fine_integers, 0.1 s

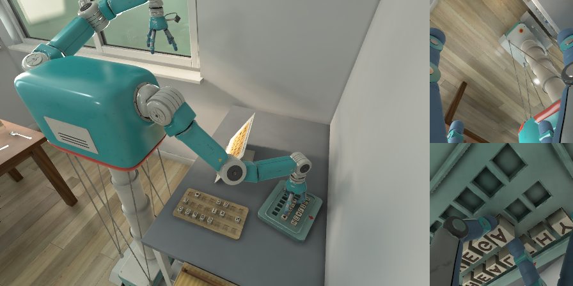R 216 -748 47, -5 -12 -99, -24 -96 13, 19, tips 0 -16 124, 94 0 110, 0 17 124, -92 0 111. L 418 -16 568, 0 0 -100, 0 -100 0, 126, tips 0 73 123, 73 0 123, 0 -73 123, -73 0 123. Base. Camera -476 -656 894, 70 30 -65, 39 -92 0
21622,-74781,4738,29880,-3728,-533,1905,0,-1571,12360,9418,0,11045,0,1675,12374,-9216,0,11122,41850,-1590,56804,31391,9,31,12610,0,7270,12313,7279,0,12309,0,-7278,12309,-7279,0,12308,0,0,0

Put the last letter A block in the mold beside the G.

21579,-74906,4309,30612,-3808,-419,458,0,-1303,12284,9416,0,11058,0,1353,12265,-9224,0,11113,41864,-1599,56799,31392,9,47,12610,0,7273,12312,7279,0,12309,0,-7278,12309,-7280,0,12308,6,-6,-1
